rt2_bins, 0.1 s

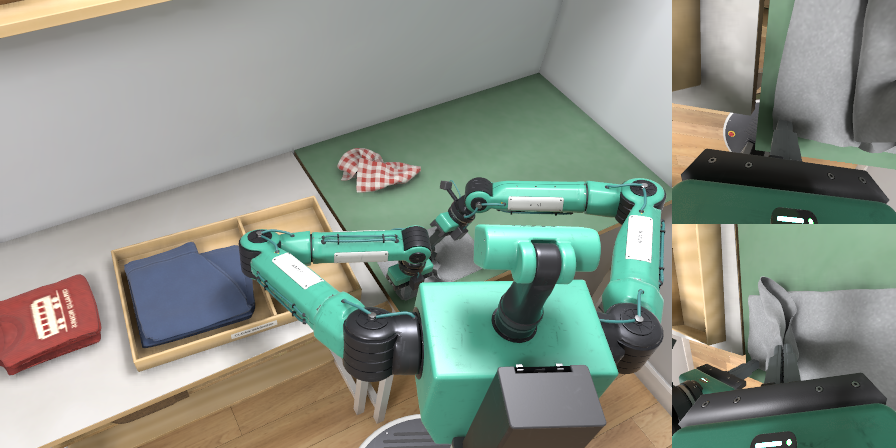R 519 37 853, -7 49 -87, 55 -71 -44, 2. L 403 110 794, 0 0 -100, 41 -91 0, 0. Base. Camera -506 367 2166, 64 -4 -76, -4 -100 3

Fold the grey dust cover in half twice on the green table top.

0 128 128 128 128 128 128 255 128 128 128 128 128 128 255 128 128 128
